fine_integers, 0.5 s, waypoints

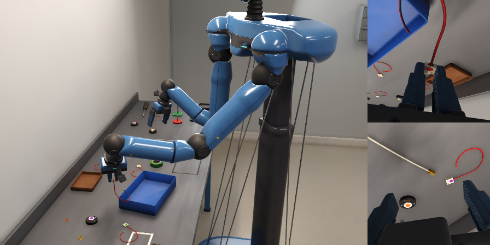R 332 -449 115, 22 -21 -95, 90 41 12, 94. L 658 94 135, -1 -50 -86, 100 -1 0, 15. Base. Camera 817 1436 907, -30 -88 -38, -95 32 0
33236,-44865,11473,15563,23711,-739,9400,65762,9407,13535,19355,19174,-5214,1518,0,0,0

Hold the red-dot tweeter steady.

33198,-44891,11469,15559,23705,-724,9400,65727,9370,13560,19363,19178,-5199,7,-109,-1394,1295
